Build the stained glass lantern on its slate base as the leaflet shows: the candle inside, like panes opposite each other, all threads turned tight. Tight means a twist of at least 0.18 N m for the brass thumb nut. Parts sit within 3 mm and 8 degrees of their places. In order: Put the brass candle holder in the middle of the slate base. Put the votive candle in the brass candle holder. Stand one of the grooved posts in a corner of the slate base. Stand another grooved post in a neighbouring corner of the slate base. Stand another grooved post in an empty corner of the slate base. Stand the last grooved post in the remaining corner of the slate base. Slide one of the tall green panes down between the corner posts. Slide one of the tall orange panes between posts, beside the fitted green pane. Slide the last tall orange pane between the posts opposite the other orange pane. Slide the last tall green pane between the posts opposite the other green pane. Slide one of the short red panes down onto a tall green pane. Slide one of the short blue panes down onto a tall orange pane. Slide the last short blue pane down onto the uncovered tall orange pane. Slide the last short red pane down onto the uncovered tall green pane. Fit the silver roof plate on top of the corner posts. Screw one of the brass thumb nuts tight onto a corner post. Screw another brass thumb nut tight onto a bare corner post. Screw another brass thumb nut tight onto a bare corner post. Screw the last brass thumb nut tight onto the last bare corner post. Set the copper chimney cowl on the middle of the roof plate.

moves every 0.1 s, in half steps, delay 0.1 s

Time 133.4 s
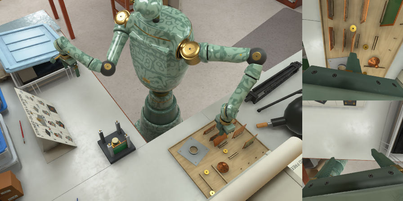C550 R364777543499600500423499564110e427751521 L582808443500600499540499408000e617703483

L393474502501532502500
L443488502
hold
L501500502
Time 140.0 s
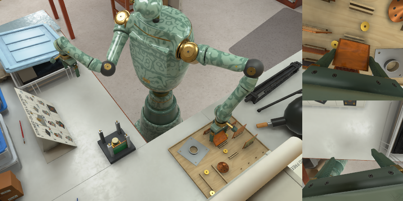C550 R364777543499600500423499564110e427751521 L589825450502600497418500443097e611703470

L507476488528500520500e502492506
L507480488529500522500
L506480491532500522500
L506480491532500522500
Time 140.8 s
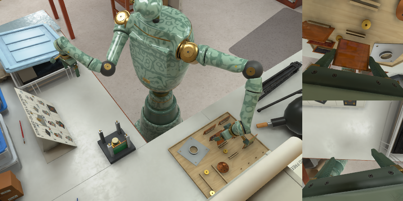C550 R364778543499600500423499564110e427751521 L592816446472587541417500444097e609711465

L509488492532502522500
L509500492531502521500
L509512492528500517500
L506522494521500513500
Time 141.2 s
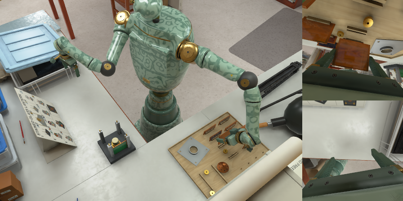C550 R364778543499600500423499564110e427751521 L594815443459570559417499444097e602724456

L502528496
L501524502
L501514502500500500500
hold
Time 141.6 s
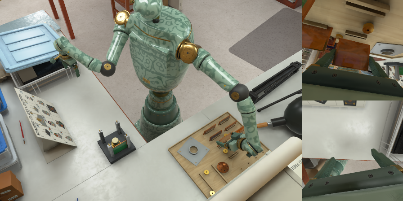C550 R364777543499600500423499564110e427751521 L594820443456564563417499444097e597733453

L500502500
hold
hold
hold
hold
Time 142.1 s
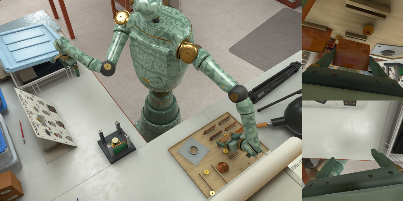C550 R364778543499600500423499564110e427751521 L594821443456564563417499444097e597733453

hold
L500500500
L500506500
L500510500500498500500
L501510502
L501510502
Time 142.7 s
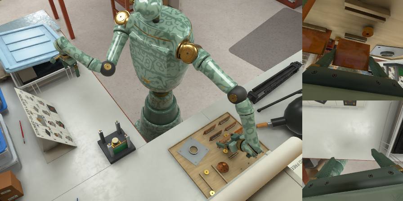C550 R364778543499600500423499564110e427751521 L594823443456564563418499443097e596735453

L500510500498498501500
L500510500
L501510502
L500510500
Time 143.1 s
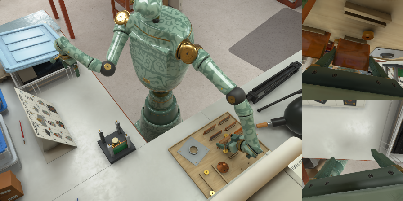C550 R364778543499600500423499564110e427751521 L594825443455564562418498442097e594738453

L500508500
L500508500
L501508502
hold
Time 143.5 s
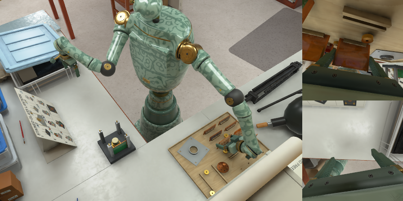C550 R364778543499600500423499564110e427751521 L594827443455564562419499442097e593740453

L501498502
hold
hold
hold
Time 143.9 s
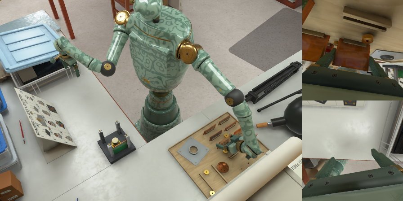C550 R364778543499600500423499564110e427751521 L594827443455564562419498442097e594740453

hold
L500500500
L500500500500500500510
L498498501500500500508
hold
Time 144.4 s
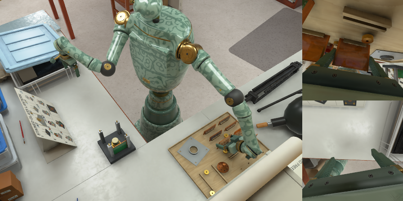C550 R364778543499600500423499564110e427751521 L594827443455564562419499442097e593740453

L501498502
hold
hold
hold
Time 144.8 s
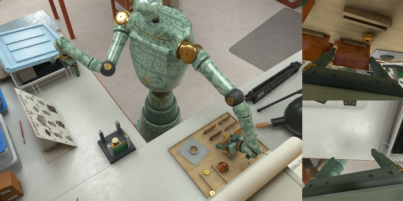C550 R364778543499600500423499564110e427751521 L594826443455564562419499442105e594740453

hold
hold
hold
hold
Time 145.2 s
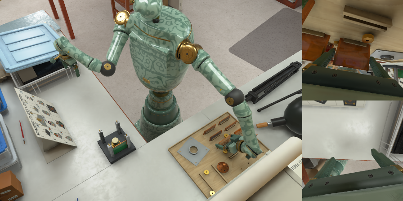C550 R364778543499600500423499564110e427751521 L594826443455564562419499442105e594740453

L500482500
L500464500
L500450500
L500448500497502499500
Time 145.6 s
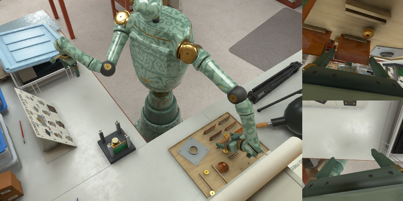C550 R364778543499600500423499564110e427751521 L594820443455564562418499442105e597732454

L499448498488510503500
L499454498480516506500
L499466498475520509500
L499476498473522511500
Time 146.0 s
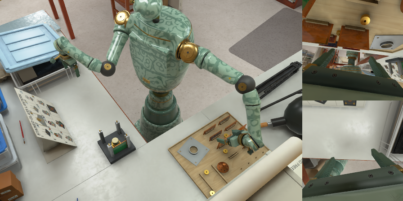C550 R364778543499600500423499564110e427751521 L594811442459571557413488452105e605719459

L499482498474524508500
L499486498474524508500
L497490499474526508500
L497490499474526505500
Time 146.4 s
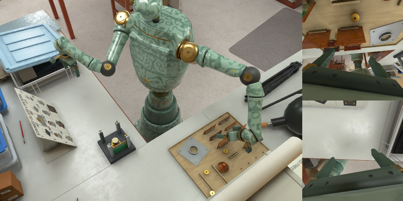C550 R364778543499600500423499564110e427751521 L594808442464579550407475473105e608711464

L499490498474526505500
L499492498476526504500
L501494497476528504500
L499494498476528504500
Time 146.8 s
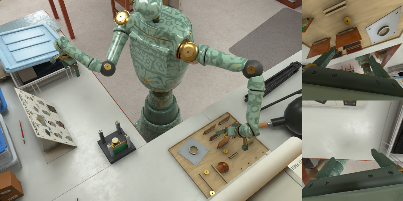C550 R364778543499600500423499564110e427751521 L594806441471587541405470498105e611706469

L499494498477528501500e512484526
L499494498478528500500
L499496498478530500500
L498496497478530500500
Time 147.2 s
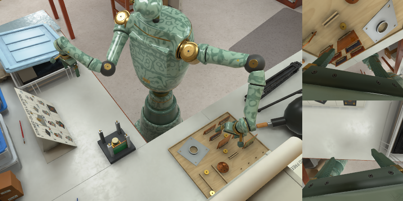C550 R364777543499600500423499564110e427751521 L593805441479593531407471524105e613702474

L499496498480530499500
L499496498480530499500
L501496497482530498500
L501496497481532496500
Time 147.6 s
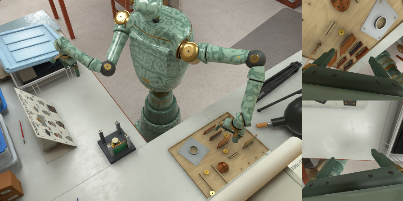C550 R364778543499600500423499564110e427751521 L593804440486597520415477548105e614698477

L499496498482532495500
L499496498482532495500
L499498498484532494500e503488515
L499500498484532494500
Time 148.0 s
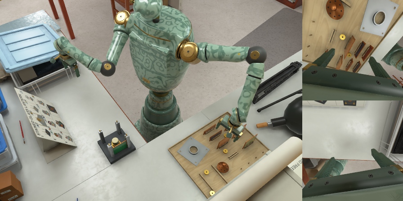C550 R364778543499600500423499564110e427751521 L593804440494599510429489570105e614695480

L499504498486528493500
L499506498488524493500
L500512500492516496500
L500516500495510496500
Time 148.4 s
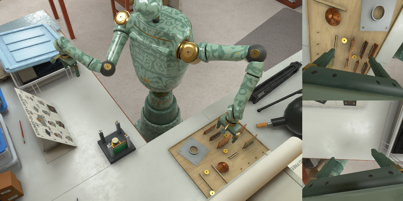C550 R364778543499600500423499564110e427751520 L593806439499600501442499582105e614694480

L500514500
L500508500
L501504502
L501502502
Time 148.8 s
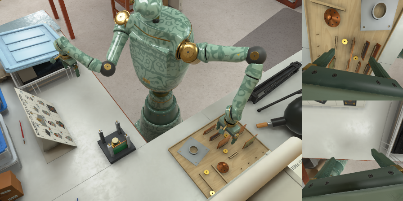C550 R364778543499600500423499564110e427751520 L593808439500600500444500583105e614695478

hold
L500500500
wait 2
L500514500500500500460
L498530501501498502460
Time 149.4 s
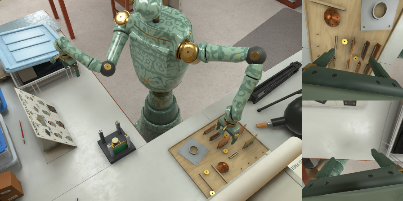C550 R364778543499600500423499564110e427751521 L593809439500600500444500583090e613696477

L500546500501498502460
L500554500498500501471
L501548502
L499532503
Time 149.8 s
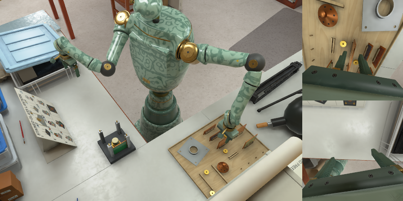C550 R364778543499600500423499564110e427751521 L593820439499600500444499583036e612703472

L498516501
hold
hold
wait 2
L500498500500500500464
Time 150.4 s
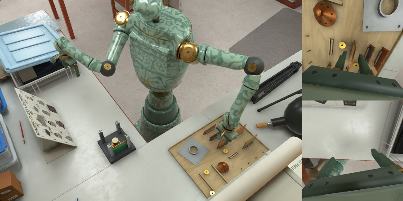C550 R364778543499600500423499564110e427751521 L593822439499600500444500583036e612704470

hold
L501500502
hold
hold
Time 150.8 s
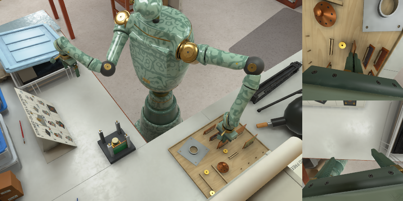C550 R364778543499600500423499564110e427751521 L593822439499600500444500583002e612704470

hold
L500482500
L497460499500498500500
L484436501500494500500e511466534
L461424502500488500500e510466537
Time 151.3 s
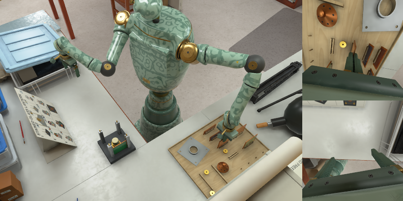C550 R364777543499600500423499564110e427751521 L592816439499600500443500582002e613699475

L421434504500476500500
L387452503501464502500
L370462503503460501500
L366468505502458499500
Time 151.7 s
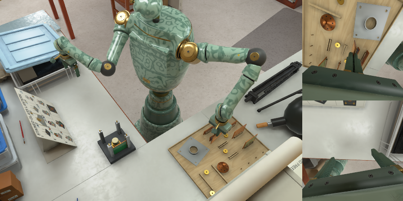C550 R364778543499600500423499564110e427751521 L574803440499600500427499569002e612699474

L367468507500458500500
L367468507498458501500
L369468506500460500500
L369470506500460500500
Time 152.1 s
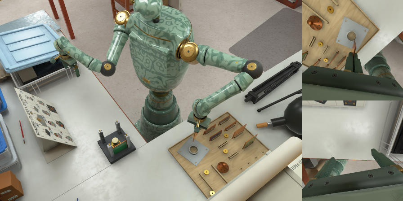C550 R364777543499600500423499564110e427751521 L545796441500600500410500543002e606712460

L368468504500458500500
L369468506500458500500
L369468506500460500500e391564426
L369468506500460500500
